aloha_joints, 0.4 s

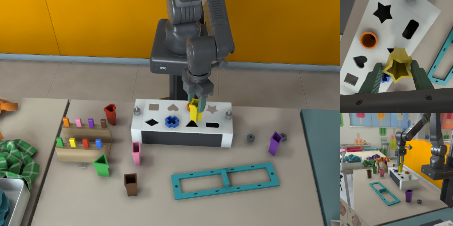R joints -20 31 97 0 52 71, 491 83 180, 0 0 -100, 78 62 0, 48. Torso joints 488. Base. Camera 1396 104 1125, -67 -8 -74, -11 99 0
[-0.342, 0.538, 1.691, -0.006, 0.910, 1.246, 0.44, 0.488, 0.000, 0.000, 0.000]

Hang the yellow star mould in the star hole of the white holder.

[-0.533, 0.461, 1.851, 0.004, 0.833, 1.420, 0.41, 0.488, 0.000, 0.000, 0.000]
